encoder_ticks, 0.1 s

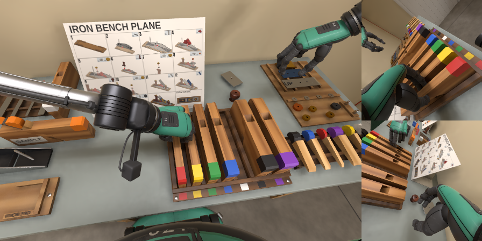R joints 71 80 -58 86 119 -80 -67, 473 -403 970, 0 0 -100, 34 94 0, 38, tips 15 20 125, 24 74 125, 6 73 125, -10 41 66, -21 39 59. L joints -65 146 57 130 58 -27 20, 341 -36 877, 23 -2 -97, 0 100 -2, 18, tips 15 -29 125, 23 -62 125, 6 -60 124, -10 -43 56, -22 -41 51. Torso joints 239. Base. Camera 131 -11 1278, 55 -9 -83, -14 -99 2
2859,2956,1384,3027,3399,1140,1287,38,15,20,125,24,74,125,6,73,125,-10,41,66,-21,39,59,1308,3708,2692,3533,2704,1735,2275,18,15,-29,125,23,-62,125,6,-60,124,-10,-43,56,-22,-41,51,239,0,0,2048

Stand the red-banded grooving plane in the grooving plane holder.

2859,2954,1384,3024,3399,1139,1286,38,15,20,125,24,74,125,6,73,125,-10,41,66,-22,39,59,1307,3714,2691,3527,2707,1731,2275,20,15,-28,124,24,-65,125,6,-65,124,-10,-43,56,-21,-41,51,239,0,0,2048
